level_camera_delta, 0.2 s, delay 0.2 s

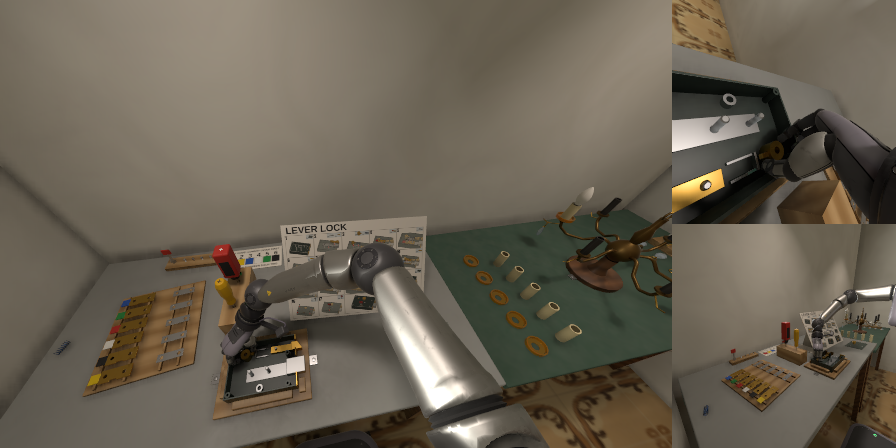R -240 651 197, 0 100 0, -74 0 -67, 19, tips 12 17 105, 13 60 106, 6 36 58, -8 34 52. Base. Camera 1511, 0 68 73, 100 0 0

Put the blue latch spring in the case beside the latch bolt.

R500496500500500500499t500501500i500501500m500501504r500500504
